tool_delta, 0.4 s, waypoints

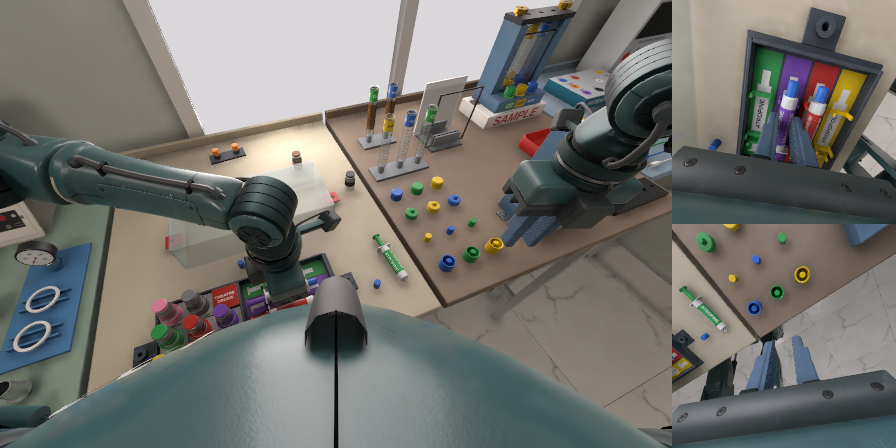R 264 316 224, -1 100 0, 100 1 2, 22. L -81 431 199, -2 100 4, 36 4 -93, 15. Base. Head 0 52. Camera 1312, 0 79 62, 100 0 0

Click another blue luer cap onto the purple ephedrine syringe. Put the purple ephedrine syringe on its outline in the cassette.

R500500500 L500500500500500500515 B500500500 E500499
